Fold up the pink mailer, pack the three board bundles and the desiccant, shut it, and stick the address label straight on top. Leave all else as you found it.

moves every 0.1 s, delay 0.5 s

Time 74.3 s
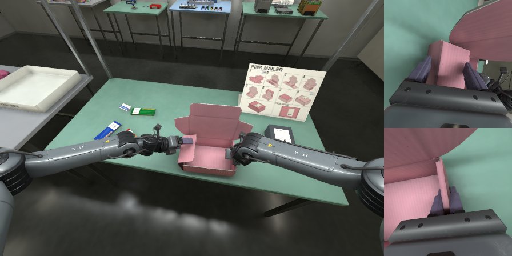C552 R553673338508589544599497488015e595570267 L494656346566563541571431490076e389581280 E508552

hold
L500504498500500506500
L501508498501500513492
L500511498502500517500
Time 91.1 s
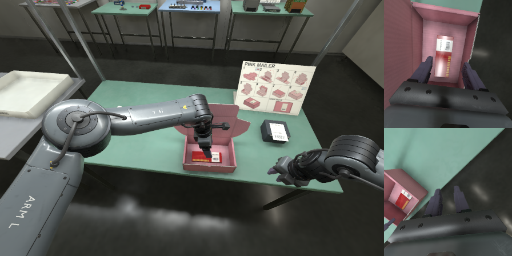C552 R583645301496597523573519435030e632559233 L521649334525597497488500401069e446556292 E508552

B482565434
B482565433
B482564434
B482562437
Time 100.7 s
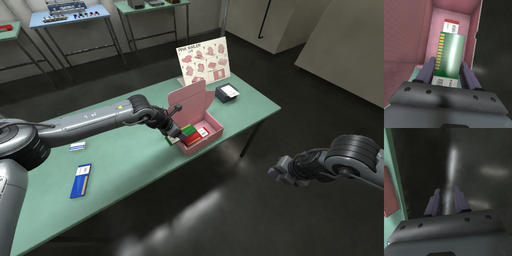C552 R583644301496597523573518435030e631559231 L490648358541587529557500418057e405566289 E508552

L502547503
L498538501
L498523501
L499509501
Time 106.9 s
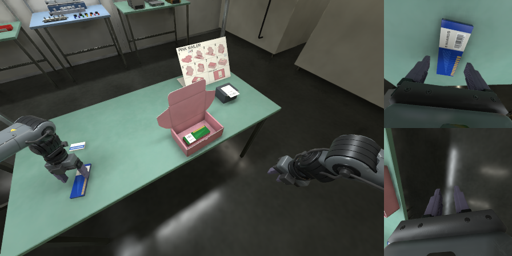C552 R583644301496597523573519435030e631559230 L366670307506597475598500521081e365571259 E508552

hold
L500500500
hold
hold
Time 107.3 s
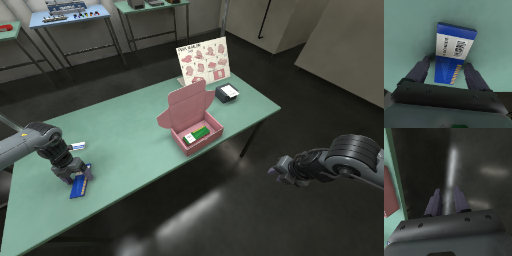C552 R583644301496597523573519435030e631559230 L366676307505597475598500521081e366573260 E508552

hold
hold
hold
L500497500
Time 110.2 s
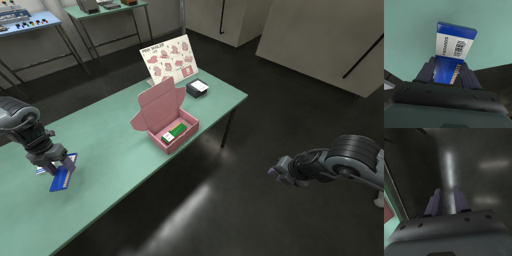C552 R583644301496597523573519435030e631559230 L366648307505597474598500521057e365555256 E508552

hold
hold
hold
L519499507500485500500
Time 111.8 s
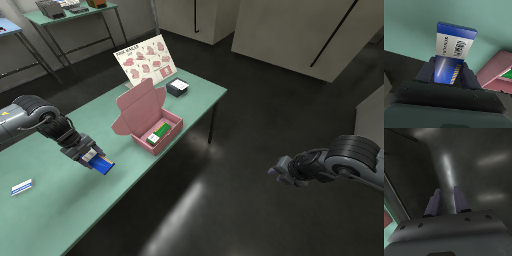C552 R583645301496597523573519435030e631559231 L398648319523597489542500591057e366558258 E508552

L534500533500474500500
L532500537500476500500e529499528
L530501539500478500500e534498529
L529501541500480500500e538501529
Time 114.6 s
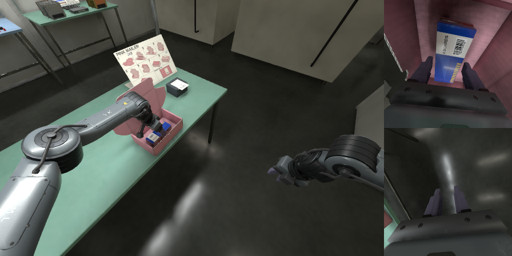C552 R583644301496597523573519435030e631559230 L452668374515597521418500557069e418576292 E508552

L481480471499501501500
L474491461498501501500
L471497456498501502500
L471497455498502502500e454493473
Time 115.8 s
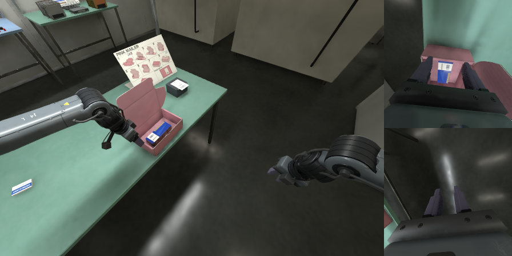C552 R583645301496597523573519435030e631559230 L431647343511598518420498560069e380561274 E508552

L449505484497504504500
L448505485497504505500
L447506485496503505500
L447506486496503505500
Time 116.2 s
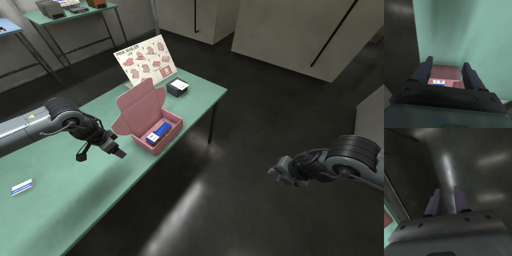C552 R583645301496597523573519435030e631559230 L413648330507599514423497563069e368563261 E508552

L447506486496504505500
L447506486496504505500
L447506486497503505500
L448505486497503505500e495501489
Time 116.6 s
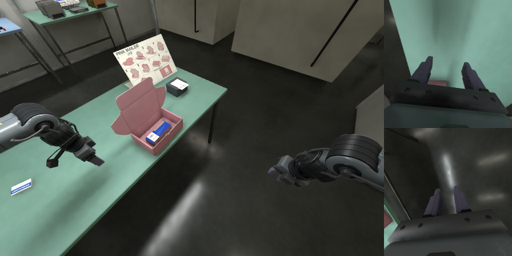C552 R583644301496597523573519435030e631558230 L390650322502600509427495568069e361563251 E508552

L447505485496504505500e496500492
L447505486497504504500e499501496
L447506486497504504500
L447506486497504505500
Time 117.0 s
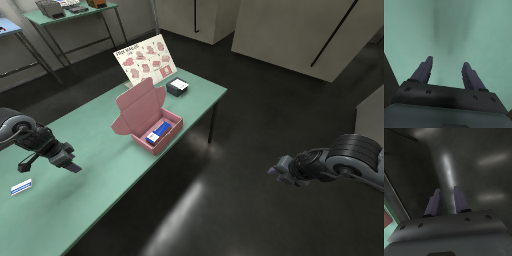C552 R583644301496597523573519435030e631558230 L366652316495600503431495572069e357566245 E508552

L447506486496503505500
L448505486496503505500
L448505487497504505500
L449507487497504505500
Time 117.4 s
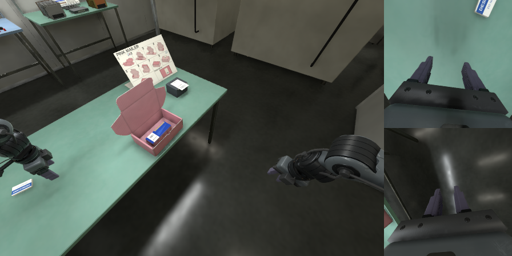C552 R583645301496597523573519435030e631559230 L343655310489599498435494576069e356568241 E508552

L456514489497503505500
L467519493498503504500
L483514497
hold
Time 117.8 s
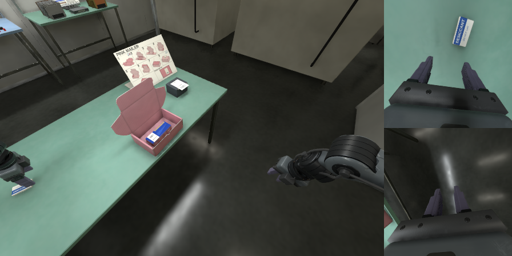C552 R583645301496597523573519435030e631559230 L320658303482598493440495580069e356569243 E508552

L500501501
hold
L501502500
L502511500
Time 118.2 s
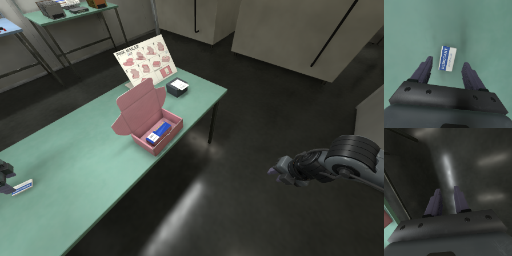C552 R583645301496597523573519435030e631559230 L300663298476597490445495583069e360572251 E508552

L503520500
L504524501e503516506
L504523502
L501514500
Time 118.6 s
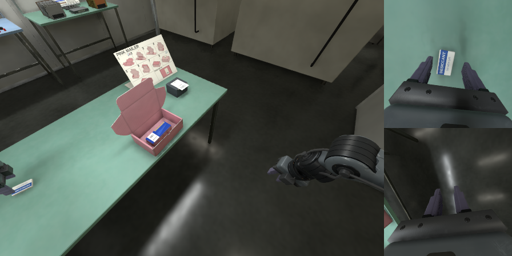C552 R583645301496597523573519435030e631559230 L299665298475596490445494583069e361573251 E508552

L500504500
hold
L500500501500500500472
hold
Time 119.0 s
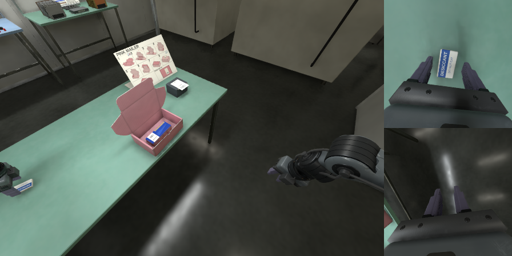C552 R583645301496597523573519435030e631559231 L300672299475596490445494583069e362577253 E508552

hold
hold
hold
hold
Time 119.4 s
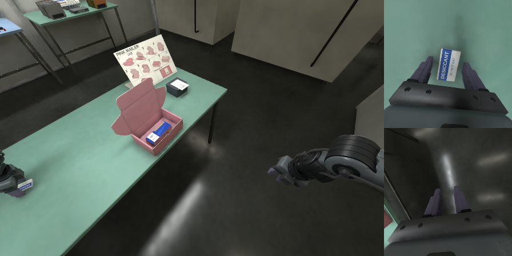C552 R583644301496597523573519435030e631559230 L301676298475596490445494583069e362579254 E508552

L500496500
L500481500500500500496
L500465500
L499457500
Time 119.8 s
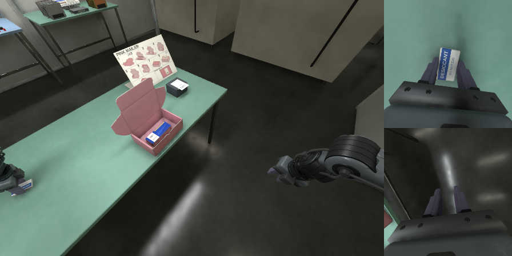C552 R583644301496597523573519435030e631559230 L301676299475596490445494583044e363580254 E508552

L499456499
L500457500
L501460500
L500475500
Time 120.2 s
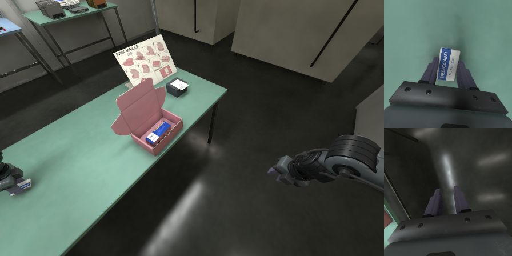C552 R583644301496597523573519435030e631559230 L301672299475596490445494583044e361578253 E508552

L500492499
hold
hold
B500500501
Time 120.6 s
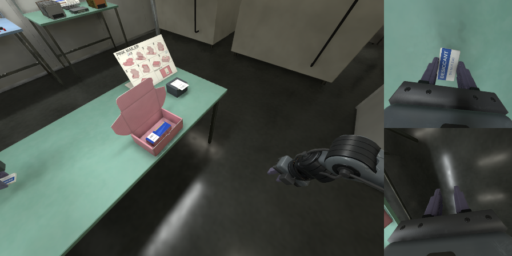C552 R583645301496597523573519435030e631559230 L301653299475597491445494583044e358570247 E508552

B502497505
B505491513
B509484522
B513478531
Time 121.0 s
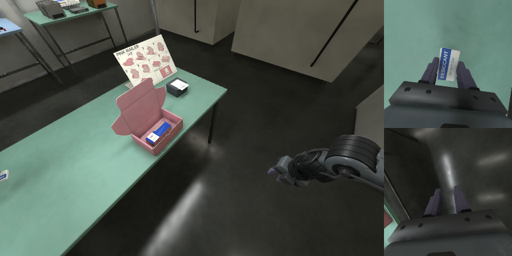C552 R583644301496597523573519435030e631559230 L301647299475596490445494583044e358568247 E508552

B516473539
B519468547
B523463555
B526458562
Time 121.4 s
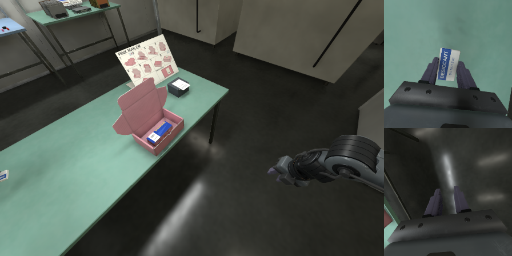C552 R583645301496597523573519435030e631559231 L301647299475596490445494583044e358568247 E508552

B528455567
B530452571
B532450575
B534447578
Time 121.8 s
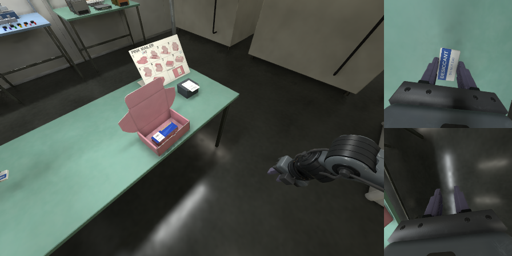C552 R583645301496597523573519435030e631559231 L301647299475596490445494583044e358568247 E508552

B535446580
B535446581
B535447580
B534448579
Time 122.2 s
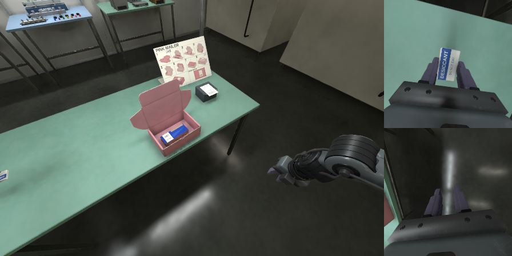C552 R583645301496597523573518435030e631559231 L301647298475596490445494583044e358568247 E508552

B532449576
B530451572
B529454568
B527458563
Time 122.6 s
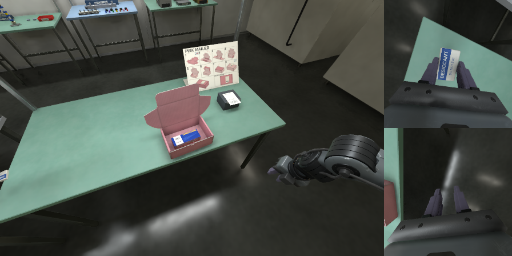C552 R583644301496597523573518435030e631559231 L301647298476596490445494583044e358568247 E508552

B524462556
B520467549
B516472541
B513477534
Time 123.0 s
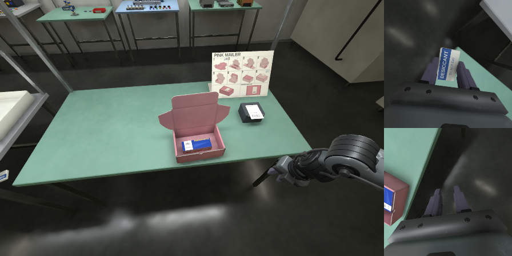C552 R583644301496597523573518435030e631559231 L301647299476596491445494583044e358568247 E508552

B510483525
B506490515
B502496506
hold
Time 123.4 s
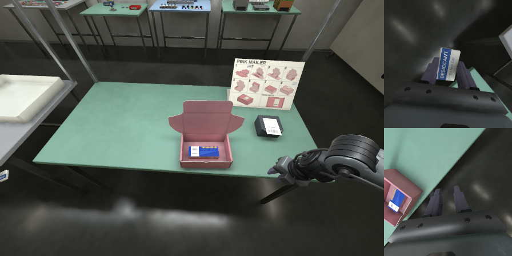C552 R583644301496597523573518435030e631559231 L301647299476596491445494583044e358568247 E508552

hold
hold
hold
L521500504497510497500
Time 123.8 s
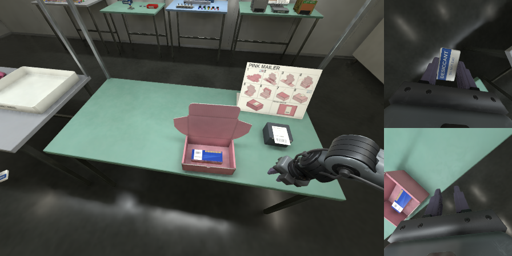C552 R583644301496597523573518435030e631559230 L301647299475596491445494583044e358568246 E508552

Re500501500 L541500507495520494500e495492488
L551501509494524493500e497486490
L555501509493526492500e500485496
L556501508493527492500e503484504
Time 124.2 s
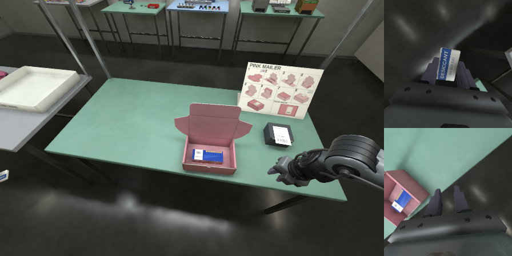C552 R583644301496597523573519435030e631559230 L301647299475596490445494583044e358568247 E508552

L556501508492526491500e506486509
L556500508492526491500e507489511
L556500508493527492500e509488515
L556501509493527492500
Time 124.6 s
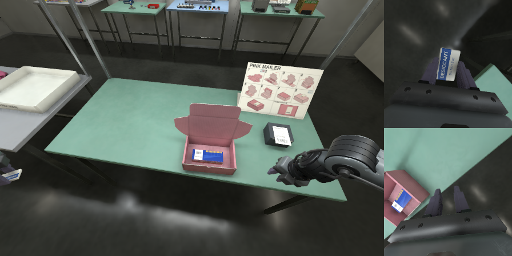C552 R583645301496597523573519435030e631559231 L315647301479597490467503594044e357565243 E508552

L555500509493527492500
L555500508493527491500
L556501509494527491500
L556501509496526491500e516489519
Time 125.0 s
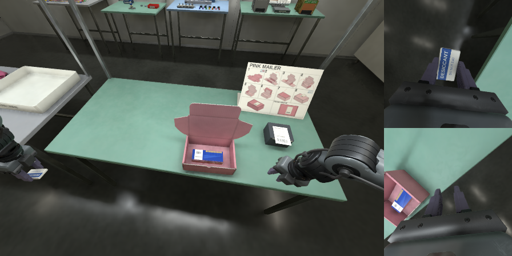C552 R583645301496597523573518435030e631559230 L340647305486598486507515599044e359559246 E508552

L555501510498526491500
L555500510500527490500
L555501510501527490500
L555500510501527489500
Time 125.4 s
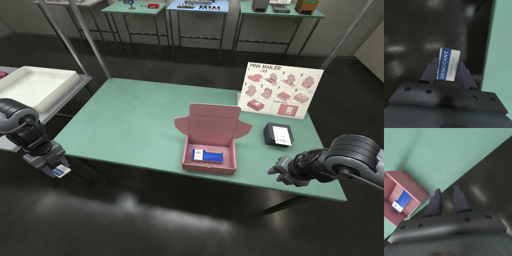C552 R583644301496597523573519435030e631559230 L364647308491598480548522585044e364555254 E508552

L556500510501526489500
L556500510502526490500e520493517
L556501510502527490500
L555500510501527489500e521503519
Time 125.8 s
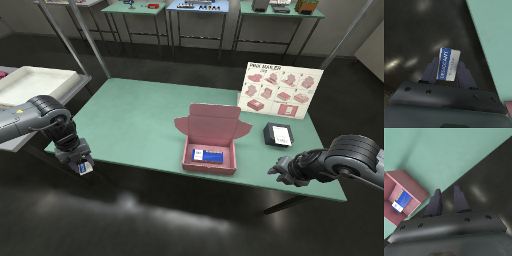C552 R583644301496597523573519435030e631559230 L388648312495598479581516557044e371551263 E508552

L555500509501526489500e520507518
L555501509502526490500
L555501510503527491500
L555500510504527491500
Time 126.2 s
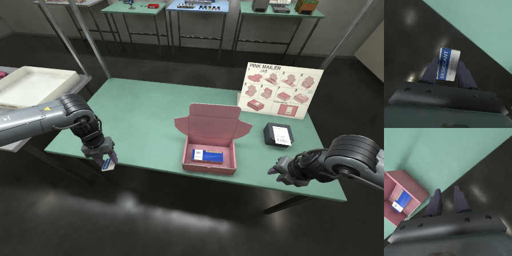C552 R583644301496597523573519435030e631559230 L413648316502598482598501520044e379549270 E508552

L555500510506526493500
L555500510508526494500
L554501511508526494500e537496513
L554500511508526494500
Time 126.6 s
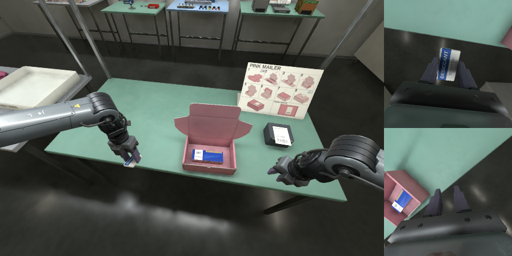C552 R583645301496597523573519435030e631559231 L438649320510598481597486479044e390550279 E508552

L554500511509526494500
L555501510509527494500
L555501510509527494500
L555500511509526494500
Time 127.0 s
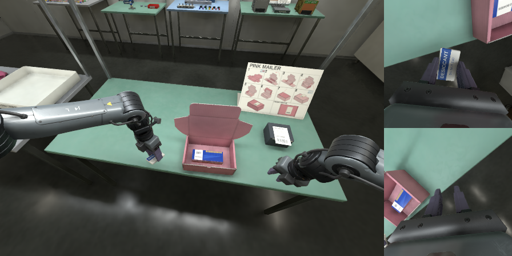C552 R583645301496597523573519435030e631559231 L462649325513598484578480441044e405550286 E508552

L555500511509526494500
L553502510509525494500
L549506508508524495500
L535520506506517496500
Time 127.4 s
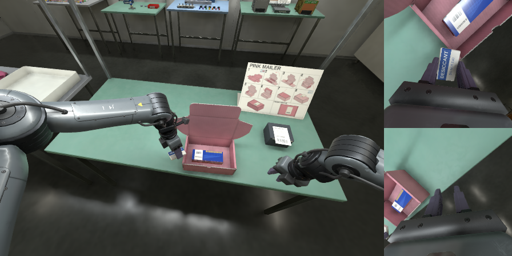C552 R583645301496597523573519435030e631559231 L486649329517598490546484412044e422549291 E508552

L519536504504509497500
L506537501
L500526500e503520502
L499513501e500514501
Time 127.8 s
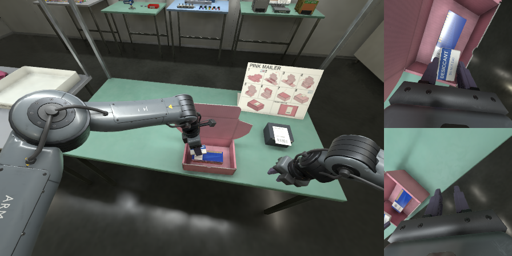C552 R583645301496597523573518435030e631559230 L510650334523597496507494400044e440551292 E508552

hold
hold
hold
R496494509501485497500 L500500500500500500513
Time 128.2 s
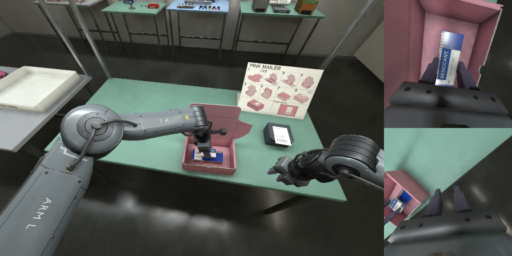C552 R583645301496597523573518435030e631559231 L521662335526597497489500401044e450560292 E508552

R491488518502470495500 L500496500
R489485522502465494500e489487515 L499477500
R490486522502465494500e487484516 L496457501500499500500
R490486521502465494500e487486515 L485454501500494501500
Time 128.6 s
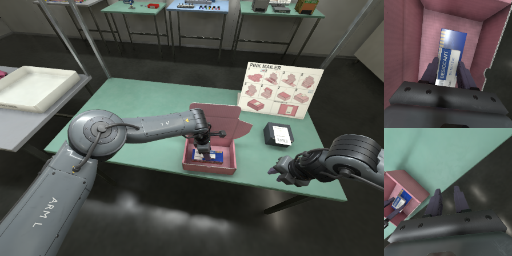C552 R583644301496597523573519435030e631559230 L521665336526597497489500401044e450563292 E508552

R489486520502465494500 L473462501500489501489
R489486520502465494500 L461470501500484501500
R489486521502465494500 L452475501500480502482
R490486523502466495500 L449478502501479502500
